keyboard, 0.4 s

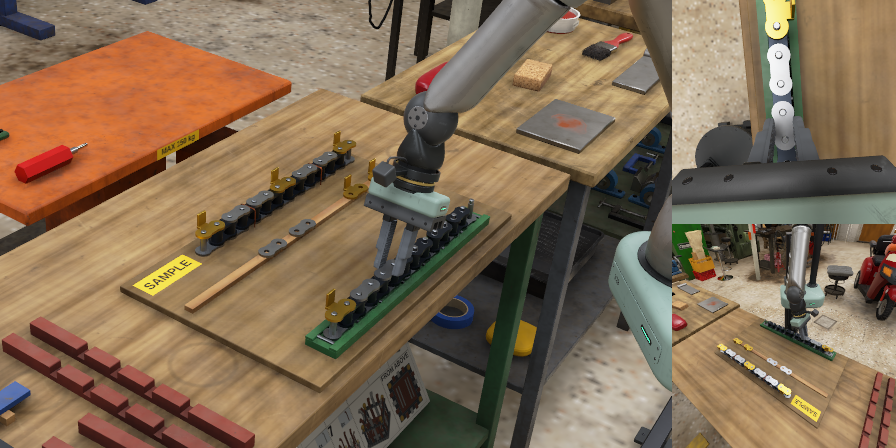R 144 817 1248, -17 95 -26, -84 0 55, 20. Camera 887, 4 52 85, 100 -8 0

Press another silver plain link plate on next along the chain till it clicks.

> f6 z10
